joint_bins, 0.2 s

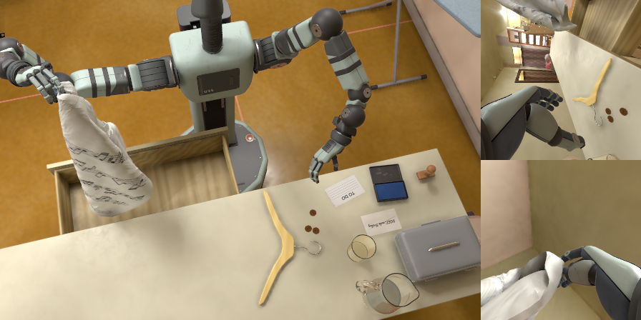R joints 147 82 122 75 70 -37 -99, 319 -425 1560, 82 51 -28, 11 35 93, 0, tips 12 53 99, 22 57 105, 4 30 101, -11 41 102. L joints 161 17 -23 106 -47 -22 -87, 526 254 1184, 55 1 -84, -20 97 -11, 70, tips 12 2 104, 17 -80 105, 4 -80 105, -11 -80 102. Torso joints 788. Camera 971 -136 2513, -38 10 -92, 23 97 1

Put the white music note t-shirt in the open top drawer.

118 153 124 155 122 111 133 0 128 128 128 128 128 128 128 128 128 128 128 128 128 128 128 128 128 128 128 221 128 128 128 128 128 128 128 128 128 128 128 128 128
